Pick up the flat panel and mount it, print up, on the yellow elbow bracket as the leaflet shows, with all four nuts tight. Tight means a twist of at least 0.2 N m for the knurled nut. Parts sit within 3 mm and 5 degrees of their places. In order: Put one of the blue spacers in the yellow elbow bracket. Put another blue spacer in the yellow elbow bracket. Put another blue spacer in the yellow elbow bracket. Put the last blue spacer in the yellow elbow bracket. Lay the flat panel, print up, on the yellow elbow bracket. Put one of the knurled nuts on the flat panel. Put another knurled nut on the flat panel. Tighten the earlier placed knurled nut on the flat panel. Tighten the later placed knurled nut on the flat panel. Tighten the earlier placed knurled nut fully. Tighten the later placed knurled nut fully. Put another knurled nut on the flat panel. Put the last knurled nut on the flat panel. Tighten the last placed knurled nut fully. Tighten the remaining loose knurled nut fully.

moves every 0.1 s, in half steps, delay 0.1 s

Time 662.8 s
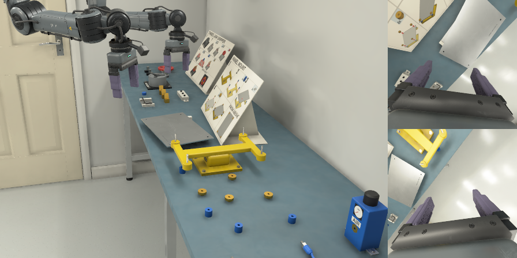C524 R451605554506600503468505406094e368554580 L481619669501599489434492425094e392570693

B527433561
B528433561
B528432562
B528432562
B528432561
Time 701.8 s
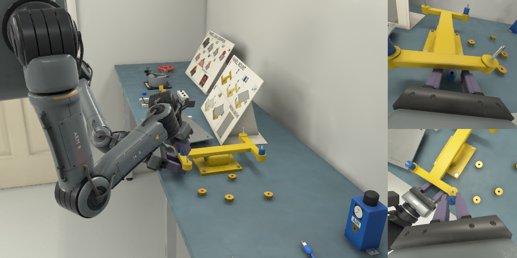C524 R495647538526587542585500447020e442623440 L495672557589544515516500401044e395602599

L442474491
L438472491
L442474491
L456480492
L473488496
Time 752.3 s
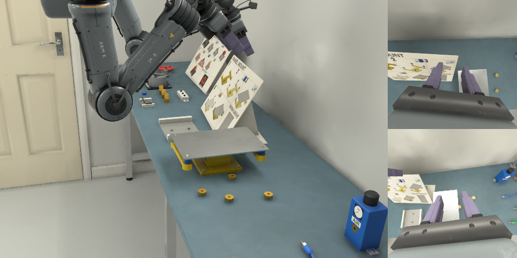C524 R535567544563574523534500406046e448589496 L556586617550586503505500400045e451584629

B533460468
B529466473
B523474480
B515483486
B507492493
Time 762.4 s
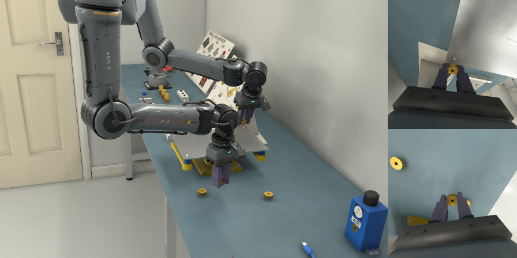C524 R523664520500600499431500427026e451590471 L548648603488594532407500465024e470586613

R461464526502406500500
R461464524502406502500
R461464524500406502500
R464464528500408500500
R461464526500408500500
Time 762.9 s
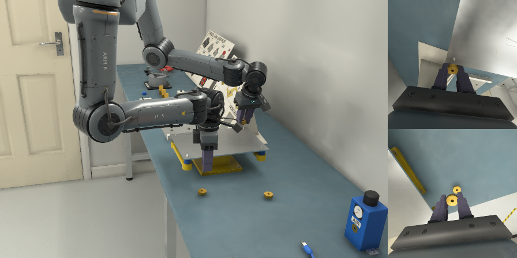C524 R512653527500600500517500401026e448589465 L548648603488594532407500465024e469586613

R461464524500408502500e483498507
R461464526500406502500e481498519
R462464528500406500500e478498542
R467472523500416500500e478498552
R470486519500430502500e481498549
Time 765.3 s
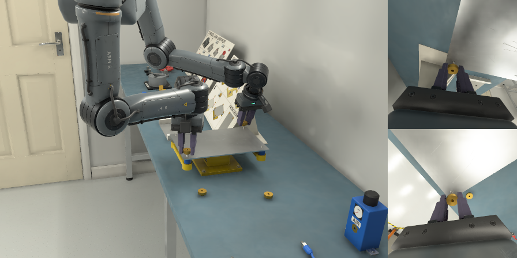C524 R498649540500600500599500486026e450589474 L549648601488594532406500465024e471586612

R500502510 L501508496
R501502508 L502508498
R503506506 L500508500
R500510502500498500500 L500508500
R500510498
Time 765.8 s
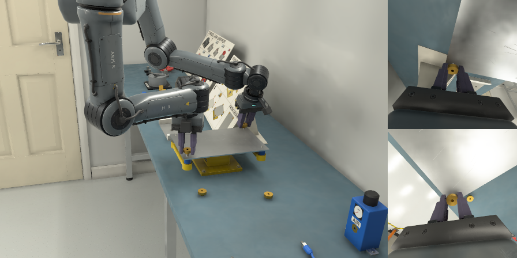C524 R498651542500600500599500486026e453590474 L549650601488594532407500464024e471586612

R500506500
R500504500
hold
hold
L500500500500500500500
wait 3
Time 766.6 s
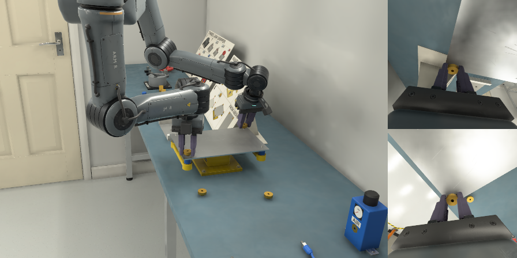C524 R498651542500600500599500486026e454590474 L549650601488594532407500464024e471586612

R500502500500546500500 L500500500500500500513
R498502500500592500500
R498502500502606500500
R498502500502606500500 L500500498498500498500
R498502500500608500500 L501504496481500493500
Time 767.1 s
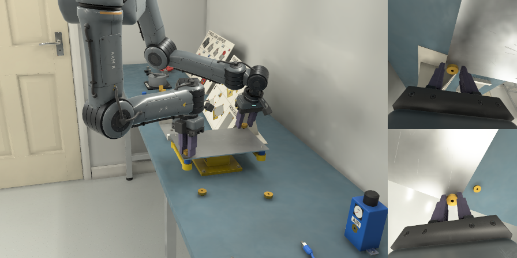C524 R498651542500600500563500422024e452590470 L549650601488594531407500464037e471586612

R498502500500608500500 L500506498466494487500
R498502500500608500500 L498504500462460479500
R498502500500606502500 L500502500466424477500
R498502500502606502500 L500502500479408485500
R498502500500608500500 L500502500495410495463
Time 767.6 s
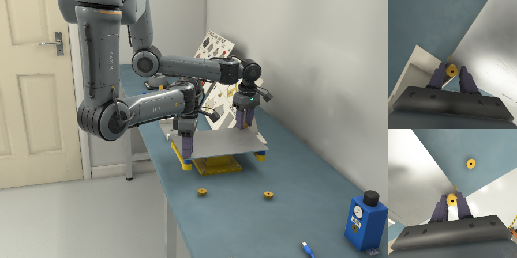C524 R498651542500600500476500403024e450589467 L549651600499600501428500431037e461589597

R498502500500608500500 L502498502502440500500
R498502500500608500500 L500500502502472500500
R498502500500606500500
R498502500500606500500
R498502500500608500500
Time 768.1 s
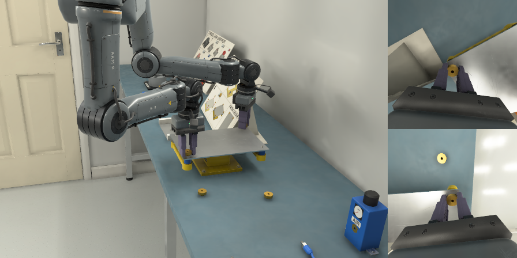C524 R498651542500600500404500471024e450589465 L550651600500600500459500409024e461589594

R498502500502606500500 L500500500500500500500
R498502500500606500500
R498502500500606502500
R498502500500606502500e509500519
R498502500500606500500
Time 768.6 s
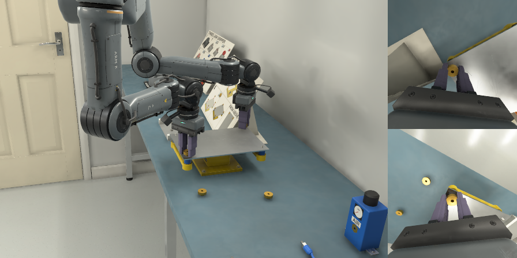C524 R498651542500600500426500568024e452589466 L550651600500600500459500409024e461589594

R498502500500606500500
R498502500500606502500
R498502500502606502500
R498502500500606500500
R498502500500606500500e505500517
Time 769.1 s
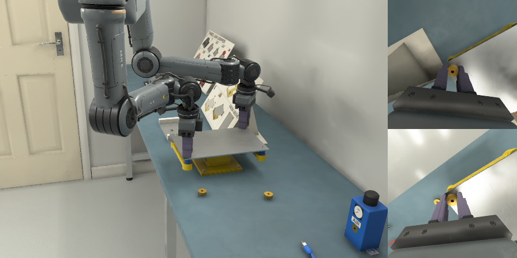C524 R498651542500600500520500598024e455590471 L550651600500600500459500409024e461589594

R498502500502606500500e496500511
R498502500500606502500e495500505
R498502500500608502500e492500501
R498502500500608500500e494500503
R498502500500606500500e496500503
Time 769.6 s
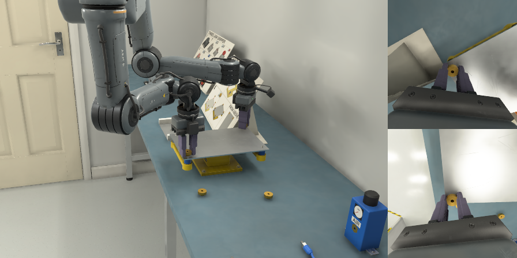C524 R498652542500600500594500533024e456589474 L550651600500600500459500409024e461589594

R498502500500606500500e494502501
R498502500500604500500e496502501
R498502500500606500500e496502503
R498502500500600500513e497500505
R498502500500566500500
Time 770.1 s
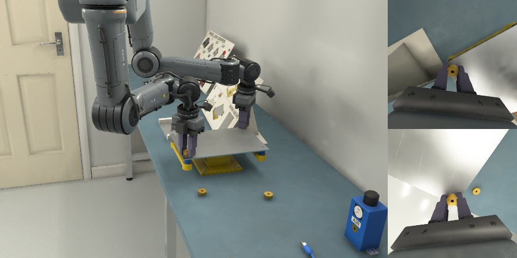C524 R498652542500600500572500430024e456589474 L550651600500600500459500409024e461589594

R498502500500530500500
hold
hold
hold
hold
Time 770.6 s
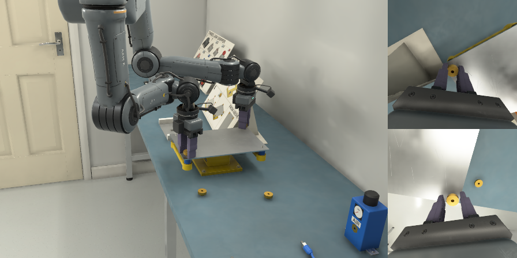C524 R498652542500600500562500421037e456589475 L550651600500600500459500409024e461589594

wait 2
R500500500500454500500 L500500500500544500500
R500500500500408500500 L500500500500588500500
R502500498500394500500 L500500500500602500500
R502498500502394500500 L500500500500604500500
R500500498500394500500 L500500500500604500500
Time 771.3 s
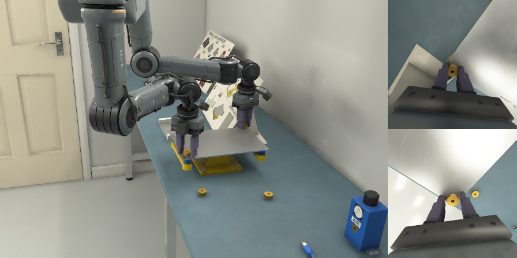C524 R498652542500600500597500476037e454589470 L550651600500600500413500451024e459589595

R498500500500394500500 L500500500500602500500
R500500500500396500500 L500500500500602500500
R500500500500396502500 L498500500500602500500
R500500500500394502500 L498500500500602500500
R498500498502394500500 L498500500500602500500
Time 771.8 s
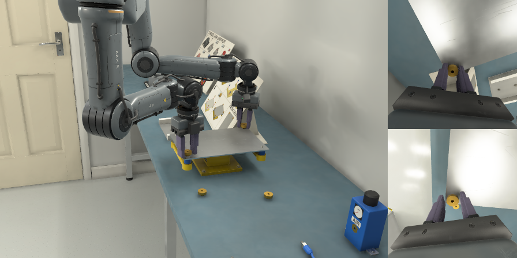C524 R498652542500600499570500571037e452589466 L550651600500600500412500547024e460589595

R498500498502394500500 L498500500500604500500
R500498500500394500500 L498500500500604500500e519500507
R500498502500394500500 L498500500500602500500
R498500500500394500500 L498500500500600500500
R498500500500394500500 L498500500500602500500
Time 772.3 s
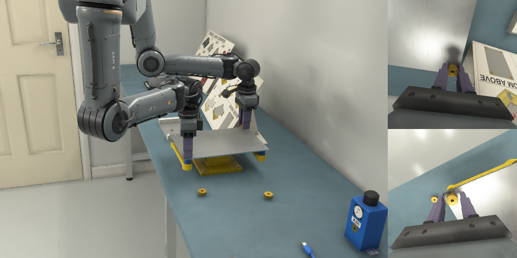C524 R498651542500600500474500597037e450589465 L550651600500600500492500600024e465589596

R500500500500394500500 L498500500502602500500
R498500500500396502500 L498500500502602500500
R498500500500394500500 L498500502500602500500
R498500500500394500500 L498500502500602500500e512496510
R500500500498394500500 L498500502502604500500e501500504
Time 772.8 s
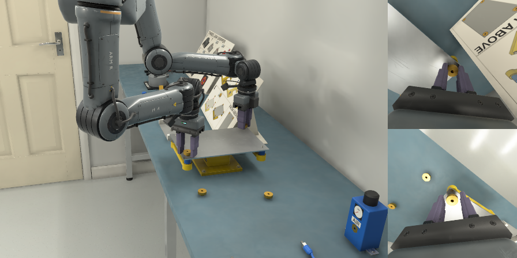C524 R498651542500600501404500527037e450589467 L550651600500600499580500561024e470587600

R498500502500394500500 L498500502502602500500e498502500
R500500500500396500500 L498500502502602500500e496502501
R498500500500396500500 L498500502500602500500e496500503
R500500500500394500500 L498500502500602500500e499500504
R500502500498394500500 L498500502500602500500e499500504
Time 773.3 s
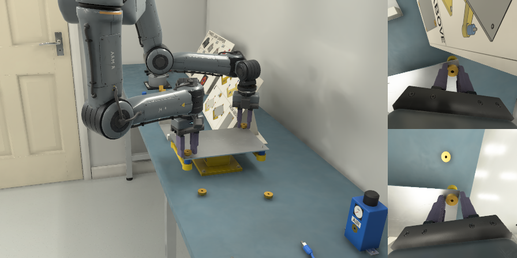C524 R498651542500600500421501439037e452590470 L550651600500600500597500475024e470587600

R500500502498394500500 L500500502500602500500e496502501
R500500502500394500500e504500516 L500500502500602500500e496502499
R500500500500396500500e497502505 L500500502500602500500e500502502
R500500500500396500500e496500501 L500500502500602500500e501500504
R500500502500394500500e498500502 L500500502500602500500e499500504
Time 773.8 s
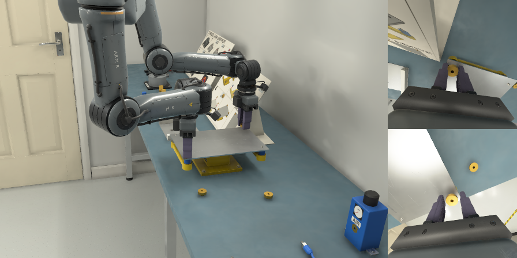C524 R498651542500600500521500402037e455589474 L549651600500600500522500402024e470587600

R500500500500392500500e498500502 L500500502500604500500e501500506
R500500500500400500463e498500500 L500500500500598500513
R498500500500434500500 L500500500500564500500
R498500500500470500500 L500500500500528500500
R500500500500490500500 L500500500500510500500
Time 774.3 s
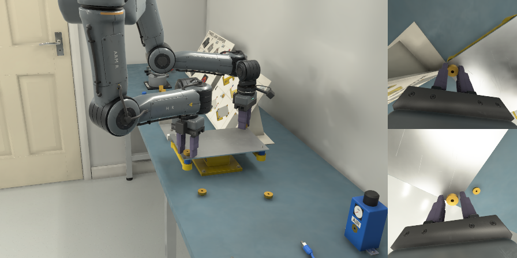C524 R498651542500600500585500447037e455590475 L549651600500600500448500415024e472587602

hold
hold
hold
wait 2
R498500500500544500500 L500500500500454500500e479506485
R498500500500590500500 L500500500500408500500
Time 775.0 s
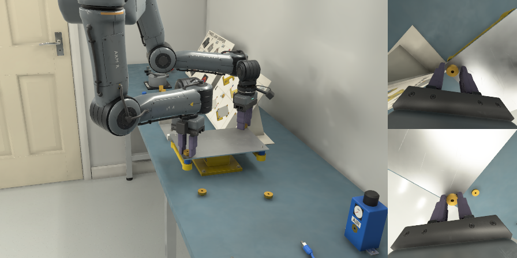C524 R498651542500600500587500451026e455590475 L550651600500600500444500417037e473587603

R498500500500604500500 L496502499500394500500
R498500500500604502500 L500500502500392500500
R498500500500606502500 L500500500500394498500
R500500500500606500500 L500500500502394498500
R500500500500604500500 L498500500502394500500
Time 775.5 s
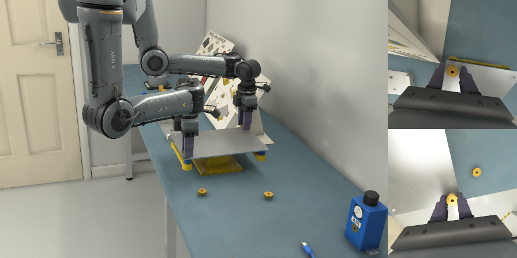C524 R498651542500600500502500400026e452589469 L550651600500600500547500411037e464589597

R500500500500606500500 L500500500500394500500
R500500500500606500500 L500500500500396500500
R500500500500604500500 L500500500500396500500
R500500498500604500500 L500500498500394500500
R500500498502604500500 L500500500500394500500
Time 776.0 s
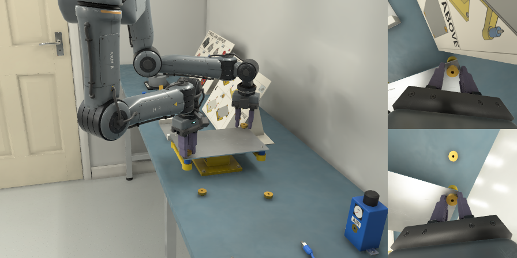C524 R498651542500600500416500445026e450589466 L549652600500600500600500494037e460589595

R498500498500604500500 L502500500502394500500
R498500498500602500500 L500500500502396500500
R498500498500602500500 L498500500500396500500
R498502498500604500500 L500500498500394500500
R498502498500604500500 L500500498500394500500
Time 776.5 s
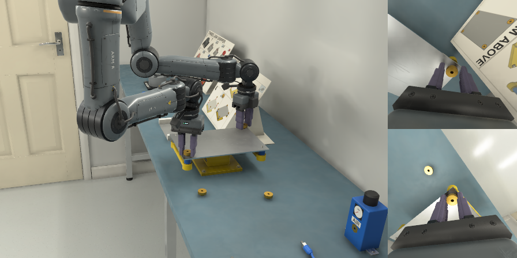C524 R498651542500600500409500542026e451589465 L549651600500600500556500583037e459589594

R498502498500602502500 L500500500500396500500
R498502498500602502500 L500500500500396500500
R498502498500604500500 L500500498500394500500
R498502498500604500500 L498502498500394500500
R498502500500602502500e512502523 L498502498500396500500e525498494
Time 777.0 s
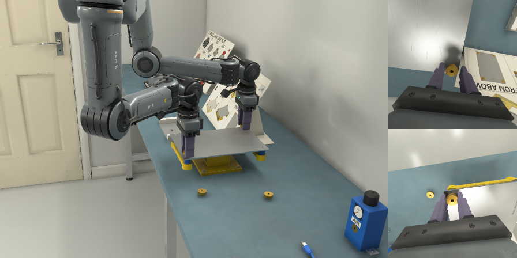C524 R498652542501600500478500597026e452589466 L550651600500600500467500594037e461589594

R498502500500602502500 L500500500500396500500
R498502500500602502500 L500500500500394502500
R498502500500604500500 L500500500500394502500
R498502500500604500500 L500500500500394500500
R498502500500602500500e498500514 L500500498500394500500e513496492
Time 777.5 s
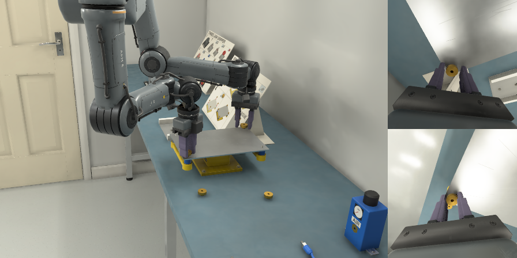C524 R498652542500600500570500571026e456590472 L550651600500600500402500520037e469588591

R498502500502602500500e492500503 L500500498500396500500e502500500
R498502500500604500500e494500501 L498502502500396500500e500500502
R498502500500604500500e498500502 L500500500500394500500e500500502
R498502500500602500500e496500503 L498500500500394500500e498500502
R498502500500602500500e496500501 L498500500500394500500e498502502
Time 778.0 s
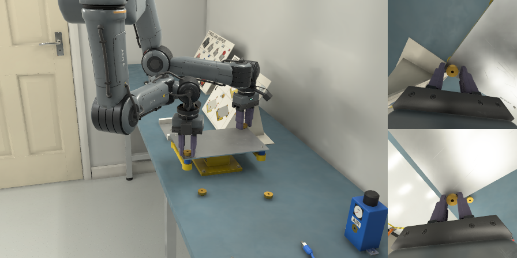C524 R498652542500600500598500479026e456589474 L550651600500600500432500426037e470587590

R498502500500604500500e499500504 L498500500500394500500e498500502
R498502500500596500511e499500508 L500500500500400500463e498500500
R498502500500564500500 L500500500500434500500
R498502500500530500500 L500500500500470500500
L500500500500490500500
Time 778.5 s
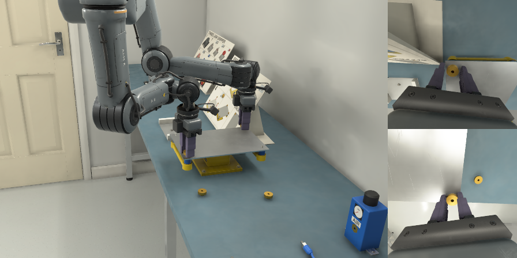C524 R498652542500600500546500411028e456589475 L549651600500600500515500401037e470587590

hold
hold
hold
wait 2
R500500500500454500500 L500500500500546500500
R500500500500408500500 L500502500500592500500
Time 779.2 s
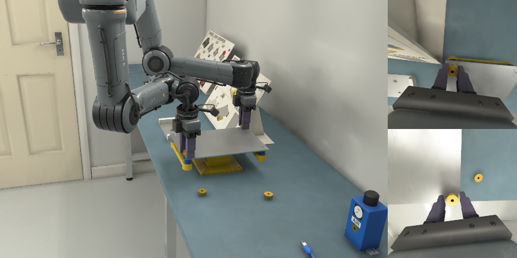C524 R498652542500600500548500412037e456589476 L550651600500600500515500401024e471587590

R500500498500396500500 L500502502500606500500
R502498500500394500500 L498502502500606500500
R502500500500394500500 L498502500500606500500
R500500500502394502500 L498502500500608500500
R498500500500394502500 L500502500500608500500
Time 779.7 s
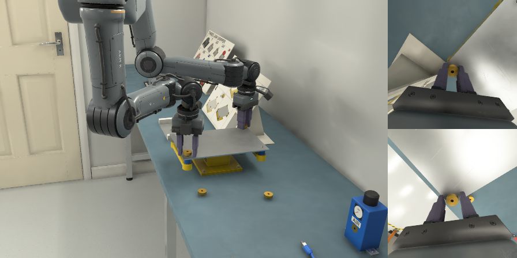C524 R498652542500600500600500495037e454589469 L550651600500600500424500435024e464589593

R500500498500396500500 L500502500502606500500
R502500500502394500500 L498502500502608500500
R498500500502394500500 L498502500500608500500
R500500500500394500500 L498502500500608500500
R500500500500394500500 L498502500500606500500
